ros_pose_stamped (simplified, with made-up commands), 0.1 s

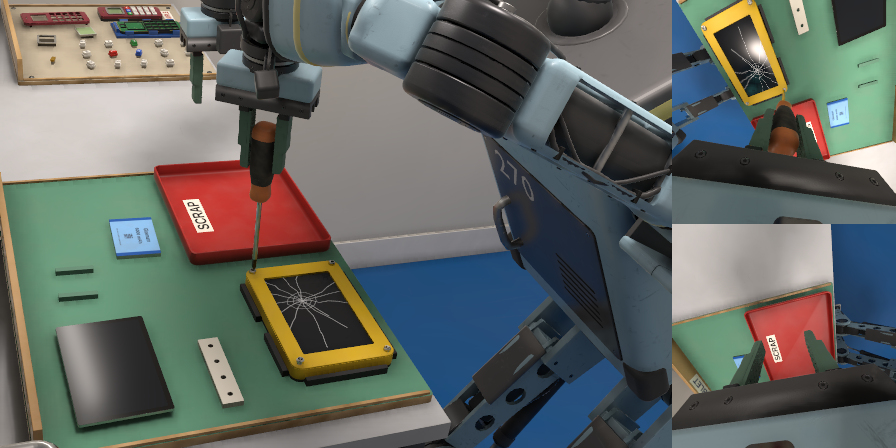R 418 -374 165, -2 -1 -100, -100 0 2, 56. L 437 -104 201, -2 -1 -100, 83 -55 -1, 29. Base. Camera 758 813 708, -36 -78 -52, -93 35 13
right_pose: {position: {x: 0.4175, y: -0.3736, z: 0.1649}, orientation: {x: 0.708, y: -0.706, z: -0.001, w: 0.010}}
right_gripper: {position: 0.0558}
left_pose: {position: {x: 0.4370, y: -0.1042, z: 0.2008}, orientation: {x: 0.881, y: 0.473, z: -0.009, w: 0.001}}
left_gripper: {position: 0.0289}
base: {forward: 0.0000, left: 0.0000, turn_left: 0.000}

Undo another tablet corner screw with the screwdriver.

right_pose: {position: {x: 0.4175, y: -0.3735, z: 0.1648}, orientation: {x: 0.708, y: -0.706, z: 0.000, w: 0.010}}
left_pose: {position: {x: 0.4376, y: -0.1052, z: 0.2023}, orientation: {x: 0.969, y: 0.248, z: -0.011, w: 0.003}}
left_gripper: {position: 0.0000}
base: {forward: -0.0001, left: 0.0000, turn_left: 0.000}
